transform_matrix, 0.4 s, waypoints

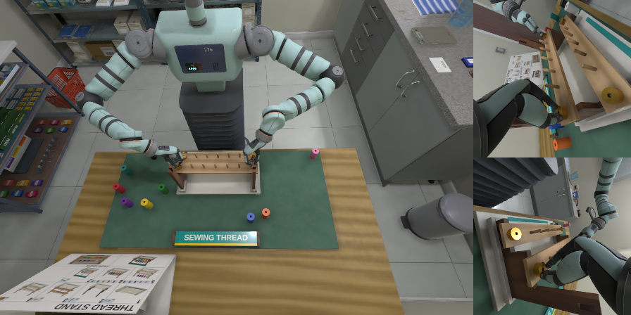R 444 -107 147, 38 19 -91, -38 92 3, 1, tips 12 28 105, 13 48 105, 5 37 62. L 441 200 144, 40 13 -91, -38 92 -4, 2, tips 10 -30 104, 13 -51 106, 5 -37 62. Base. Camera 830 178 913, -48 -5 -88, -1 100 -5
right matrix: -0.845 -0.379 0.378 0.444 -0.331 0.925 0.188 -0.107 -0.420 0.034 -0.907 0.147; gripper: 0.001; thumb: 0.012 0.028 0.105; index: 0.013 0.048 0.105; middle: 0.005 0.037 0.062
left matrix: -0.831 -0.382 0.404 0.441 -0.362 0.923 0.130 0.200 -0.423 -0.038 -0.906 0.144; gripper: 0.002; thumb: 0.010 -0.030 0.104; index: 0.013 -0.051 0.106; middle: 0.005 -0.037 0.062
base: 0.000 0.000 0.000

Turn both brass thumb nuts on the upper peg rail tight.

right matrix: -0.831 0.382 0.404 0.443 0.363 0.923 -0.127 -0.105 -0.421 0.041 -0.906 0.142; gripper: 0.002; thumb: 0.014 0.030 0.105; index: 0.012 0.052 0.106; middle: 0.005 0.036 0.061
left matrix: -0.851 0.373 0.369 0.444 0.322 0.927 -0.194 0.204 -0.414 -0.047 -0.909 0.140; thumb: 0.015 -0.029 0.104; index: 0.013 -0.048 0.106
